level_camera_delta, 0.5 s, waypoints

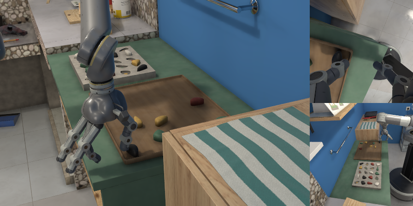R -150 580 890, 0 100 0, -83 1 -56, 60, tips 0 -43 176, 30 124 157, 0 40 178, -30 124 157. Base. Camera 628, -2 45 89, 100 5 0

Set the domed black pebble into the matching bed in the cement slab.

R506507504t500500500i500500500m500500500r500500501 B500500500
